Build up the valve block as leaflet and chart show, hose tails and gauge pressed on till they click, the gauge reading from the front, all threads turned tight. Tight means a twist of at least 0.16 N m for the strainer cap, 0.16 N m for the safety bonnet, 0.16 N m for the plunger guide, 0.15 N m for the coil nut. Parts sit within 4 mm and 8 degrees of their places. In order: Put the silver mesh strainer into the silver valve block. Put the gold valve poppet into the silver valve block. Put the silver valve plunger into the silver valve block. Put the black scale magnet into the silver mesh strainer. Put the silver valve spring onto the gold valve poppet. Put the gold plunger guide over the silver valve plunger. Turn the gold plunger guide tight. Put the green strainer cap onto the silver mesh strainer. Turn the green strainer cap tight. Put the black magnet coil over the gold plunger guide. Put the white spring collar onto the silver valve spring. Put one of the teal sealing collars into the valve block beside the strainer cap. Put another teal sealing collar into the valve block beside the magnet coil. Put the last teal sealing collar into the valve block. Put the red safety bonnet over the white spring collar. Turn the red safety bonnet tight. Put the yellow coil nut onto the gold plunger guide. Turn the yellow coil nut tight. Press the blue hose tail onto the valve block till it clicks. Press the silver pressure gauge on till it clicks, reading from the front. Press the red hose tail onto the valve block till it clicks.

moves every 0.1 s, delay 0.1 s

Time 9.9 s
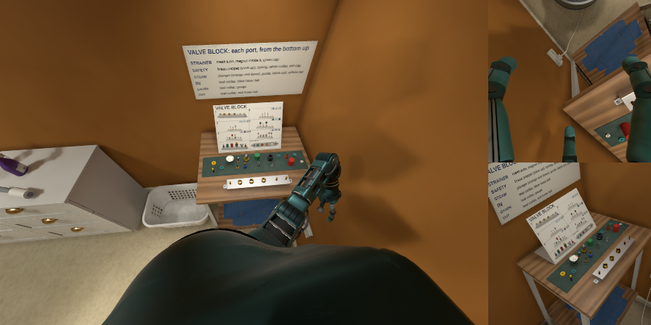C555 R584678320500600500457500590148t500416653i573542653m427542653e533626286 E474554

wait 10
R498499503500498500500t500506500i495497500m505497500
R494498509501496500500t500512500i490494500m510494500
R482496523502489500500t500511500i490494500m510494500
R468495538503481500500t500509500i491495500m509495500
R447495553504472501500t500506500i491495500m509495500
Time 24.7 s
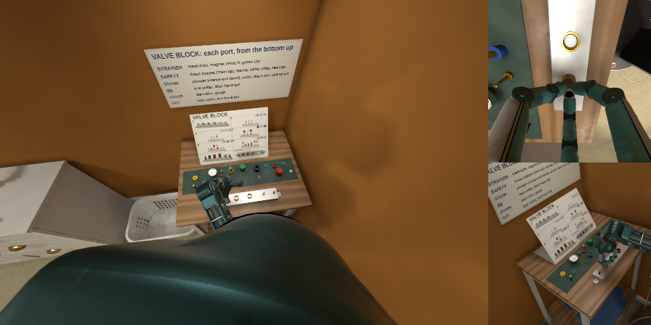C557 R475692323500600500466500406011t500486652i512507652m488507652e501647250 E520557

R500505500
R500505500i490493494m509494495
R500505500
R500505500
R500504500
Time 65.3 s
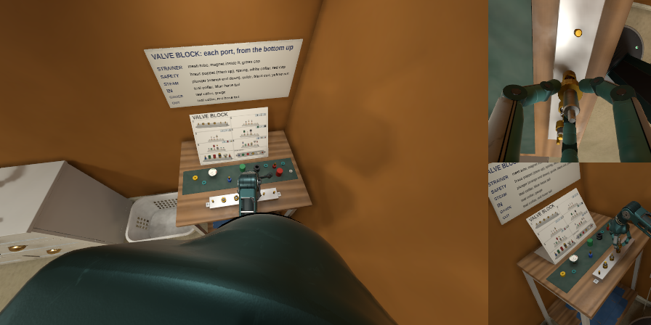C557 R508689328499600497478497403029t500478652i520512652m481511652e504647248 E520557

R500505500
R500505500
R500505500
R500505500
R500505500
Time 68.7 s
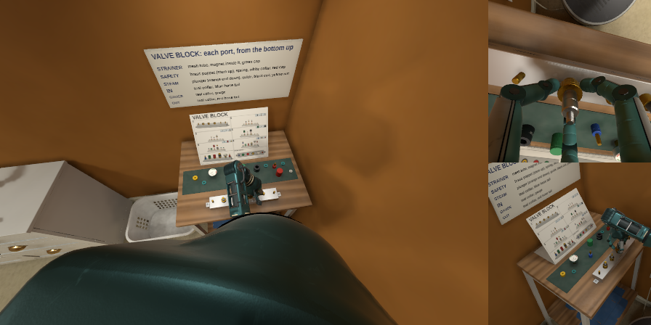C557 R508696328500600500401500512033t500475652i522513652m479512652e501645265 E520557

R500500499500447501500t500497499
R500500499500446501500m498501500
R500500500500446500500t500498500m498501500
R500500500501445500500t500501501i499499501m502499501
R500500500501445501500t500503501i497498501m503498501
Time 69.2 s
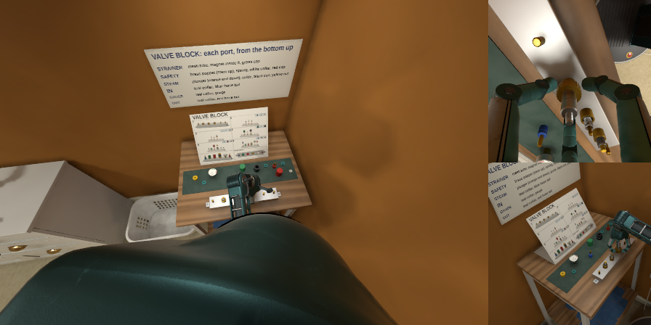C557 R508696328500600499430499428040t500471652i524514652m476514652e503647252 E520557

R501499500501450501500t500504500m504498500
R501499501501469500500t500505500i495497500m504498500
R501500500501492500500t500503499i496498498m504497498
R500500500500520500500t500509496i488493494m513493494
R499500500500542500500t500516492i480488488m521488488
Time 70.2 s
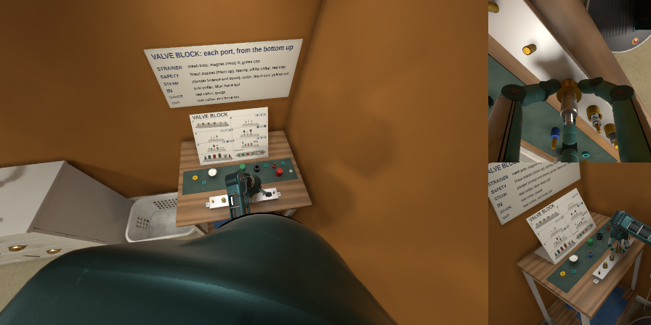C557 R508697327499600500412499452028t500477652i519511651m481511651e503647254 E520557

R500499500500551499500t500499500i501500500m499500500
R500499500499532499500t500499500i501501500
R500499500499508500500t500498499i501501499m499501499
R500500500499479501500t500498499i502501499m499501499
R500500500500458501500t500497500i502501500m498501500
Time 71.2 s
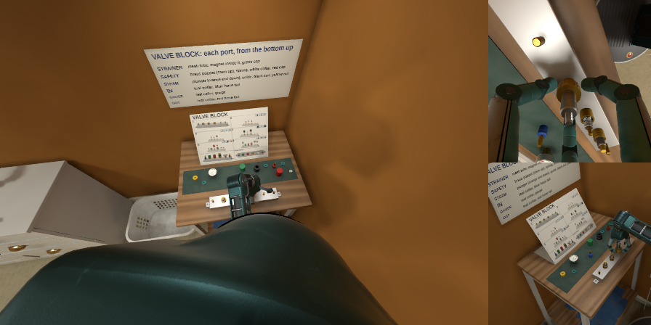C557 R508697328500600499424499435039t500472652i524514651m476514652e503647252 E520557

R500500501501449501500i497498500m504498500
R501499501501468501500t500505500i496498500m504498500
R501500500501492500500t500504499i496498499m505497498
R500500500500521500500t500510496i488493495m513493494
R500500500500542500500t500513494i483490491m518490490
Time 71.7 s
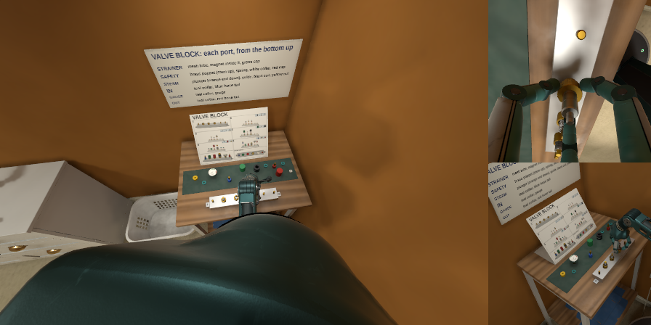C557 R508696328500600500479500402032t500476653i522512652m479512653e504648245 E520557

R500500500500553500500m517490491
R500500500500555499500t500514494i482490491m518489490
R500499500500555499500t500516492i481489489m520488488
R500499500500554500500t500513494i484491492m517490491
R500499500500554500500t500504499i495497498m506497498
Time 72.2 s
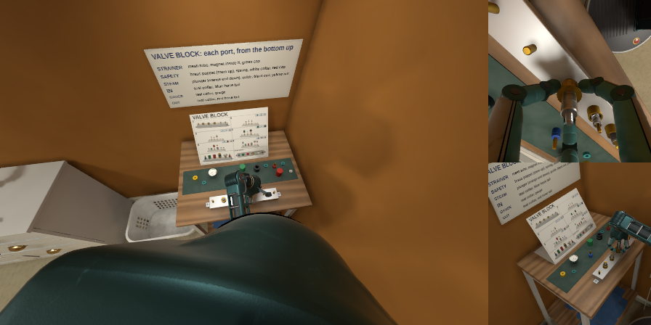C557 R508697327500600500408500461028t500477652i520511651m481511652e503647254 E520557

R500499500500551500500t500499500i501500500m499500500
R500499500499532500500t500499500i501501500m499501500
R500500500499508500500t500498500i501501500m499501500
R500500500499479500500t500498500i502501500m498501500
R499500499500458500500t500497500i503502500m497502500
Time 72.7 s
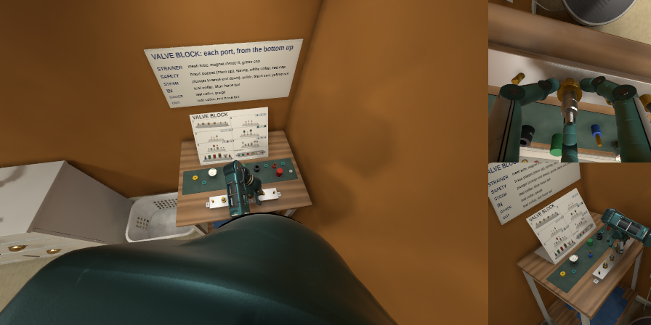C557 R508697328500600500401500513034t500474652i522513652m479512652e501645265 E520557

R500500499500447500500
R500500499500445500500t500498500m497502500
R500500500500445500500
R500500500501446501500t500502500i498499500m502499500
R500500500501446501500t500505500i497498500m504498500
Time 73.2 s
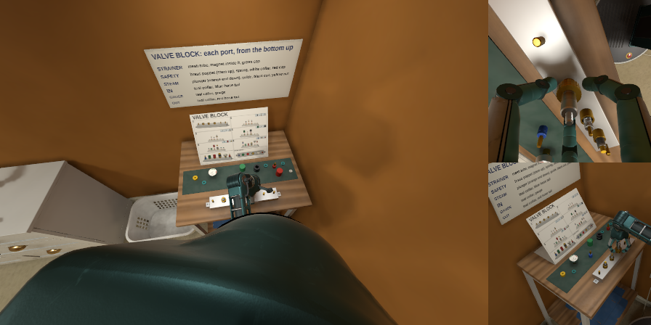C557 R508697328500600499431499428041t500471652i525514652m475514652e503647252 E520557

R500499500501450501500
R501499501502467500500t500505500i497498500m504498500
Rt500499500i497498500
R500500500t500504498i495497498m505497498
R500500500500500500500t500511495i486492494m514492493
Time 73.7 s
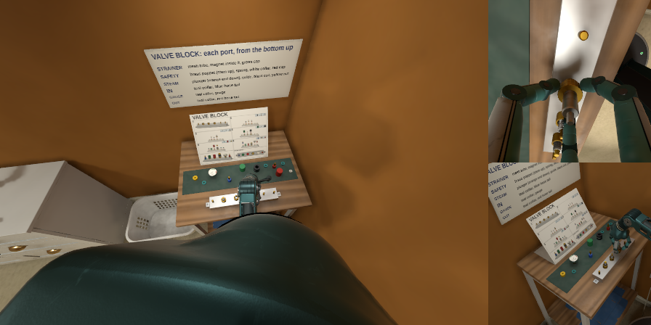C557 R508696328500600500481500402032t500475652i522512652m479512653e504648245 E520557

Rt500517493i480488489m520488489
Rt500513495i484491492m516491492
R500500500500504500500t500511495
R500500499499522500500
R500500499499542500500
R500500500500553500500t500513495i484491492m517491492
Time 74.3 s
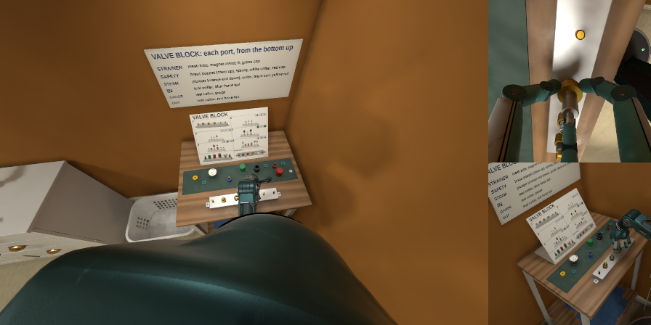C557 R508697328500600500470500405029t500477652i520512652m480511652e504648246 E520557

R500500500500555500500t500515494i482490490m519489490
R499500500500555500500t500517492i479488488m521488488
R499500500500555499500t500513494i483491491m517490491
R499500500500555499500t500505499i494497498m506497498
R499499500499552500500t500499500i501500500m499500500
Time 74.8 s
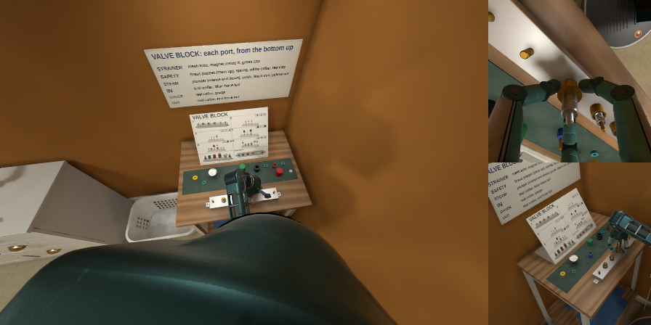C557 R508697328500600500405500470029t500478652i520512651m481511652e502646257 E520557

R499499500499533500500t500499500i501501500m499501500
R500500500499508500500t500498500i502501500m498501500
R500500499500479501500i502501500m498501500
R500500499500458501500t500497499i503502500m497502500
R500500499500447500500t500498499i502501500m498501500
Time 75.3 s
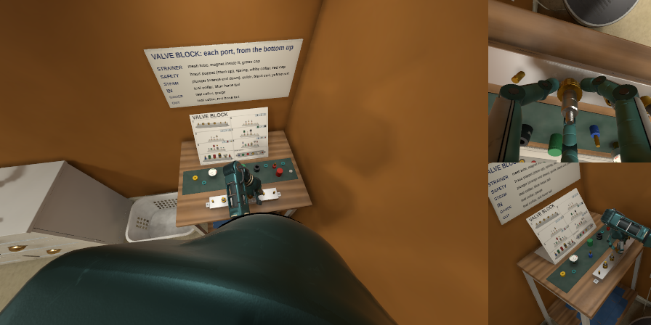C557 R508697328500600500400500506035t500474652i523513652m478513652e501645263 E520557

R500500500500445500500m498501500
R500500500500445500500t500499500m498501500
R500500500501445500500t500500501i499499500m502499500
R500500500501446501500t500503501i497498500m504498500
R500500500501450501500
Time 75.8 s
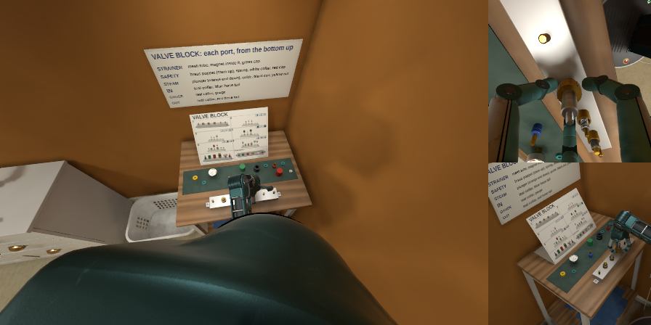C557 R508697328500600499431499428040t500472652i525514652m476514652e504647249 E520557

R501499501501468500500t500504500i497498500m504498500
R501500500501492500500t500501500i497498500
R500500500500521500500t500504499i496498499m504498499
R500500500500542500500t500511495i487493494m514492493
R500500500500552500500t500518492i480489489m521488488
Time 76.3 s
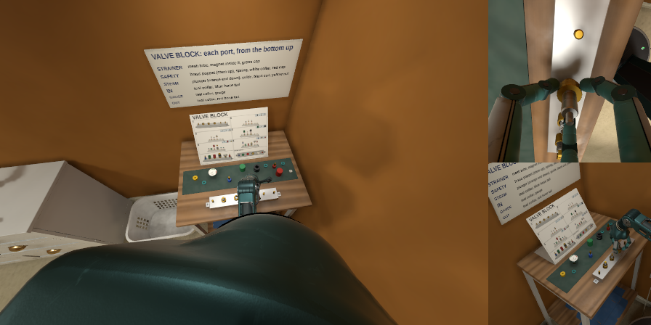C557 R508697328500600499469499405032t500475653i521512652m480512653e504648246 E520557

R500500500500554500500t500519491i479488487m523487486
R500499501500555499500i480488489m522487487
R500499501500555499500t500514494i485491492m517490491
R500499500500555499500t500505498i495497498m506497497
R500499500500551500500t500499500i501500500m499500500
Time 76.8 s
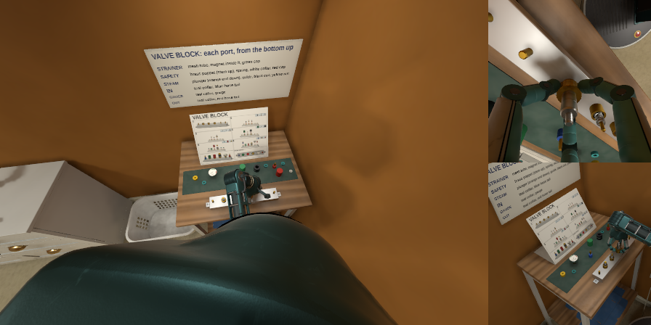C557 R508697327500600500404500470028t500477652i519511651m481511652e502646257 E520557

R500499500500532500500t500499500i501501500m499501500
R500499500499508500500t500498500i501501500m499501500
R500500499499479500500t500498500i501501500m498501500
R500500500500457501500t500497500i502501500m498501500
R500500499500447501500i502501500m498501500
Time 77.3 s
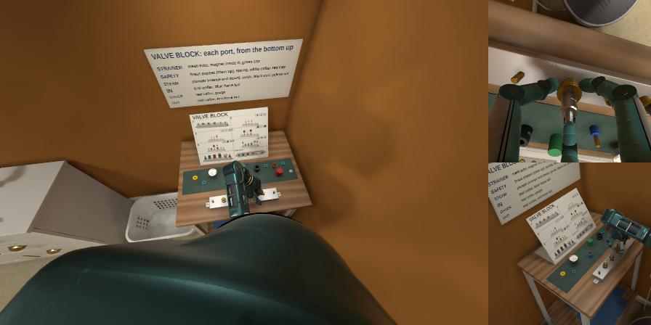C557 R508697328500600500401500513033t500474652i521512651m479512652e501645264 E520557

R500500499500445500500t500499500
R500500500501445500500t500499500i502501500m498501500
R500500500501446500500t500502500i499500501m502499500
R500500500501446501500t500504500i498499501m503498500
R500500500501450501500i497498501
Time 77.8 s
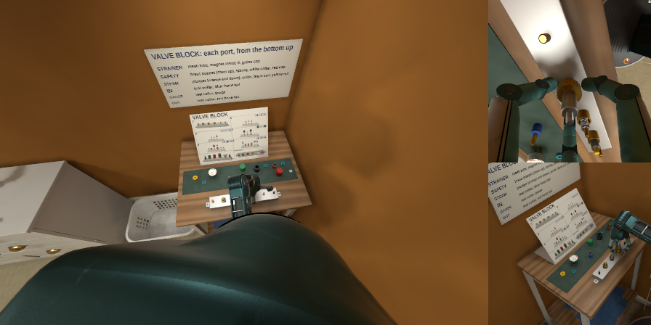C557 R508697328500600499431499428039t500471652i524514652m477514652e504647249 E520557

R501499501501468500500t500504500i496498500m503498500
R501500500501492500500t500503499i495497498m504498499
R500500500500520500500t500509496i487493494m512493494
R500500500500542500500t500515493i480489489m520489489
R500500500500553500500t500516493i480489489m520488488
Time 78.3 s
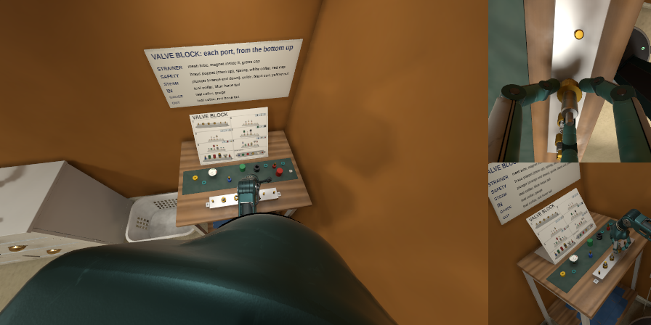C557 R508697328500600499469499405030t500476652i520512652m480511652e504648246 E520557

R500499500500555500500t500517492i478488487m522487487
R500499500500555500500
R500499500500554499500t500513494i484491491m517490491
R499499500500554499500t500504499i494497498m506497498
R500499500500551500500t500499500i501500500m499500500
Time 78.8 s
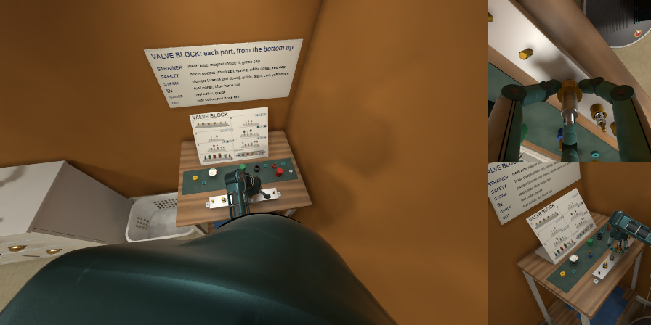C557 R508697327500600500405500470028t500477651i520511651m481511651e502646257 E520557

R500499500500532500500t500499500m499501500
R500499500499508500500t500498500i501501500m499501500
R499500499499479500500t500498500i501501500m498501500
R499500499500458501500t500497500i502501500m498501500
R500500499500447500500
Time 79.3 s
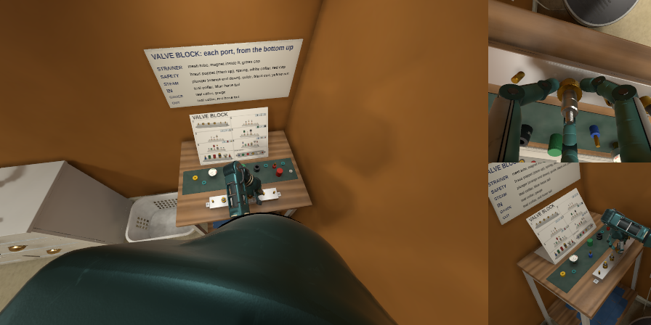C557 R508697328500600500400500506034t500474652i522513652m479512652e501645264 E520557

R501500500500445500500
R501500500500445500500i502501500m498501500
R500500500501446501500t500501501i499499501m501499501
R500500500501446501500t500503501i497498501m503498501
R500499500501449501500t500504500i496498500m504498500
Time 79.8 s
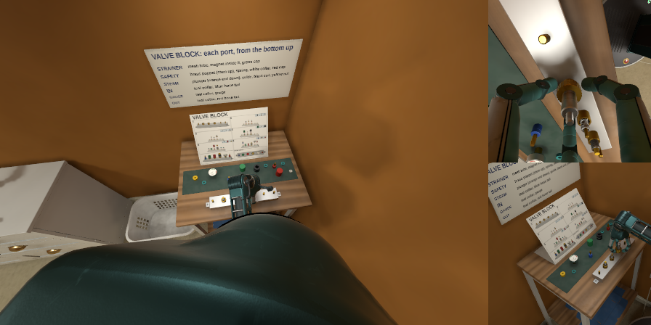C557 R508697328500600499438499422038t500472652i524514652m477513652e504647249 E520557

R500499501502467500500t500505500i496498500m503498500
R501500501502487500500t500506498i492496497m507496497
Rt500512495i484491492m516491492
R500500500500500500500t500512494i482489490m518490490
R500500500500504500500
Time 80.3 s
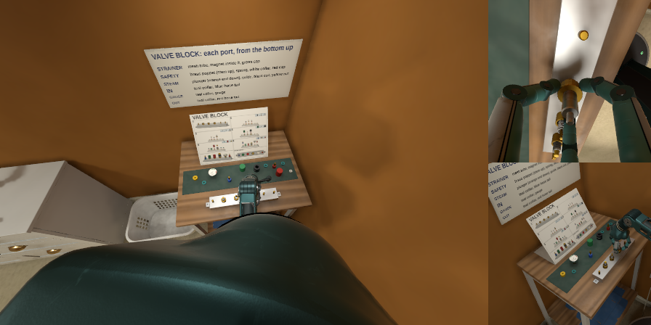C557 R508697328500600500482500402030t500477652i521512653m480511652e504648245 E520557

R500500500499522500500m517491491
R500499499499542500500
R500499500500553500500
R500500500500555500500t500513494i481489490m519490490
R500499500500555499500t500515493i479488488m521488488
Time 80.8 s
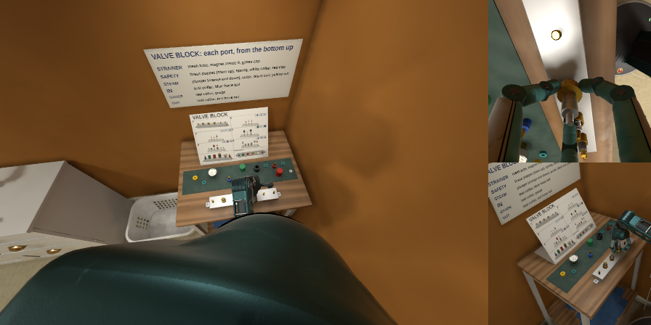C557 R508697327500600500438499422029t500477652i520512652m481511652e504647248 E520557

R500499500500556499500t500512495i483490491m517491491
R499499500500555500500t500504499i494497498m506497498
R499499500500551500500t500499500i501500500m499500500
R500499500499532500500t500499500i501501500m499501500
R500500500499508500500t500498500i501501500m498501500
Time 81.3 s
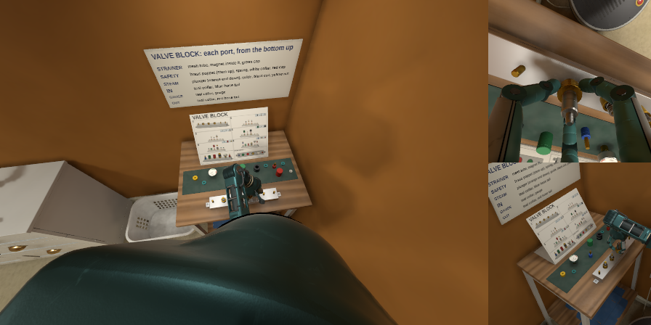C557 R508697328500600501400500507031t500476652i521512652m480511652e501645263 E520557

R499500499499479500500t500498500i501501500m498501500
R499500499500458500500t500497500i503501500m497502500
R500500499500447501500
R500500499500446501500m498501500
R501500500500446500500t500499500m498501500
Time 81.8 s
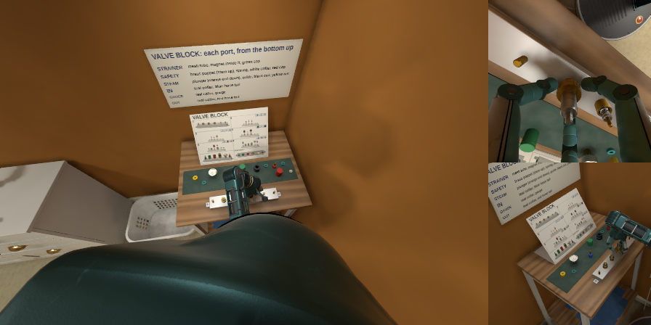C557 R508697328500600500402500478037t500473652i524514653m477513652e502646258 E520557

R501500500501446500500t500502500i497498500m502499500
R500500500501445501500t500504500i495497500m504498500
R500499500501449501500
R500499501502468500500t500504500i496498500m504498500
R500500500501493500500t500503499i495497498m504497498
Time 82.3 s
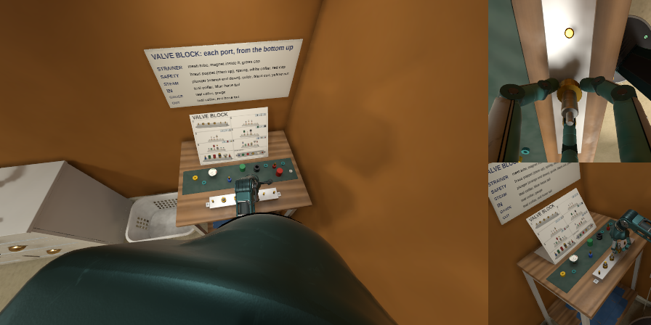C557 R508697328500600499471499404033t500474652i521512653m479512652e504648246 E520557

R500500500500521500500t500510496i486492493m513493494
R500501500500542500500t500513494i482489490m516491491
R500500500500552500500i483490491m515491492
R500500500500554500500t500514494i481489490m517490491
R500500501500555500500t500516493i479488489m518489490
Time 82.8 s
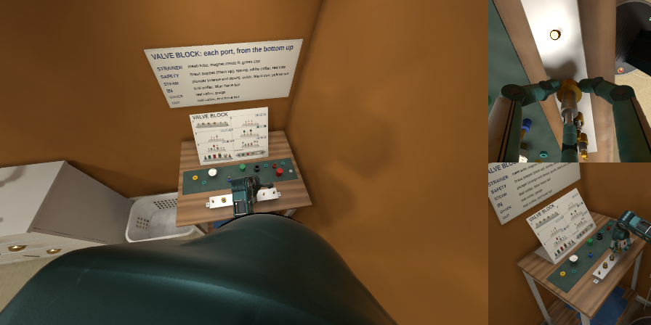C557 R508697327500600500437500422029t500476652i520511652m481511651e504647248 E520557

R500499500500555499500t500513494i483490491m515491492
R500499500500555499500t500504499i494497498m505497498
R500499500499551500500t500499500i501500500m499500500
R500499500499532500500t500499500i501501500m499501500
R500500500499508500500t500498500i502501500m499501500
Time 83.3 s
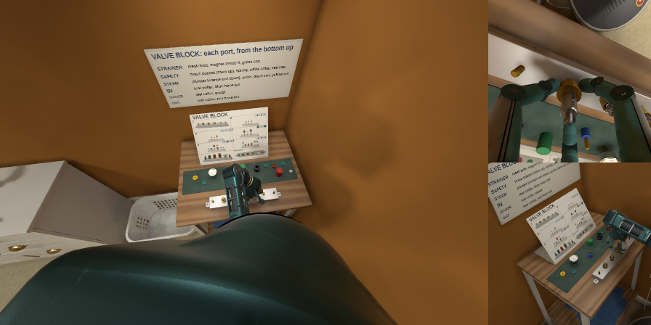C557 R508697327500600500400500507031t500475652i521512652m480512652e501645263 E520557

R500500499500479500500t500498500i502501500m498501500
R500500499500458501500t500497500i502501500m498501500
R500500499500448500500t500498500i502501500m498501500
R500500500500446500500i503501500m497502500
R500500500500445500500
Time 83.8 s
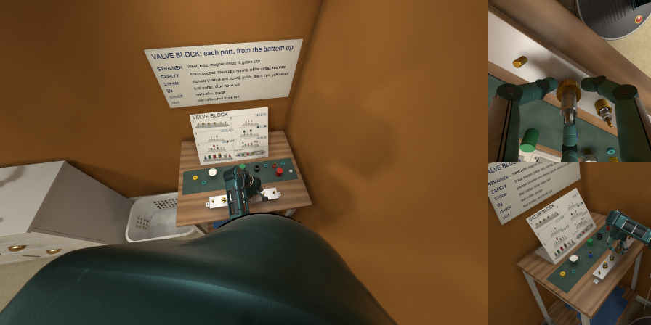C557 R508697328500600499405500469038t500471652i523514652m477513652e502646258 E520557

R501500500501445501500t500502500i497498500m501499501
R500500500501445501500t500505500m503498501
R500500500501449501500i496497500
R500499501502468500500t500505500i496498500m504498500
R501500500501493500500t500503499i495497498m505497498
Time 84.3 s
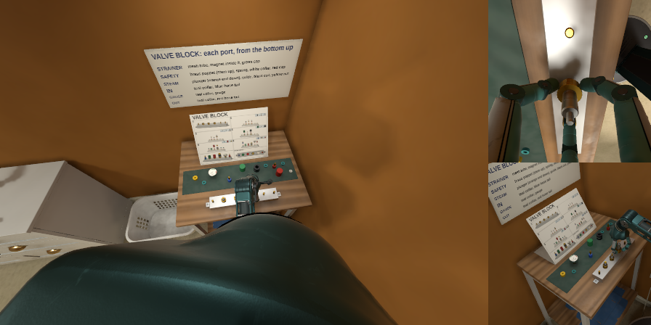C557 R508697328500600499471499404034t500475652i522513653m478513653e504648246 E520557

R500500500500521500500t500510495i486492493m513492493
R500500500500542500500t500513494i483490491m516491491
R499500500500552500500
R500499500500555500500t500513494i483490491m517490491
R500499500500555500500t500515493i481489489m519489490
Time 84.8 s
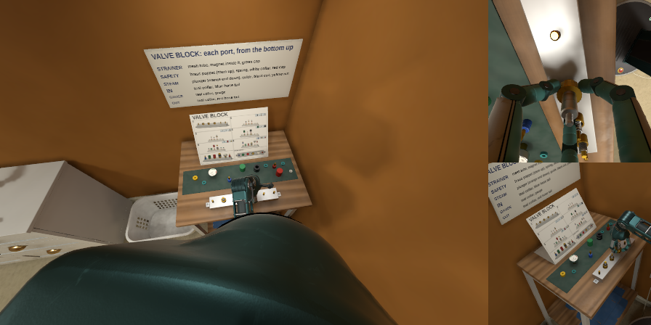C557 R508697327500600500437500422029t500477652i519511652m481511651e504647248 E520557

R499499500500555499500t500517492i478487487m521488488
R499499500499554499500
R500499501499551500500i479488488
R500498500499533500500
R500498500500514500500
